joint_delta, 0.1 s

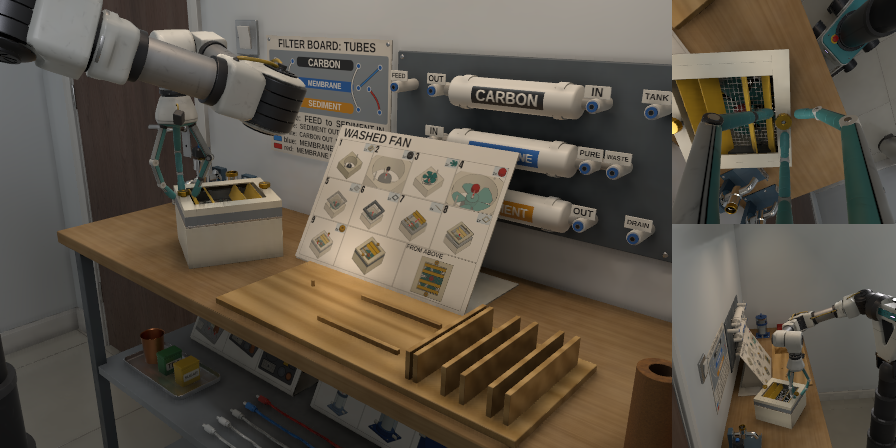R joints 62 38 -64 102 -110 101 136, 475 -107 138, 0 0 -100, -19 98 0, 37, tips 0 -26 199, 21 13 199, -21 14 199. Torso joints 479. Base. Camera -600 -951 513, 86 39 -32, 41 -91 -1

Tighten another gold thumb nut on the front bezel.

R501500500499501500494502t500500501i501500500m499500500
